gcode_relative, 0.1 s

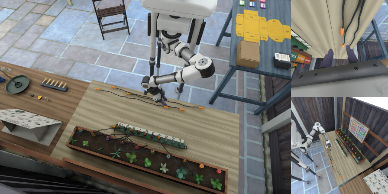R 561 61 97, 3 62 -79, -96 -19 -19, 41. Base. Camera 1146 114 1151, -48 -16 -86, -29 96 -2

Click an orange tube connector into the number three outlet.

G91 G1 X-2.7 Y1.8 Z-7.9 A2.1 B2.2 C-2.1 S41.1
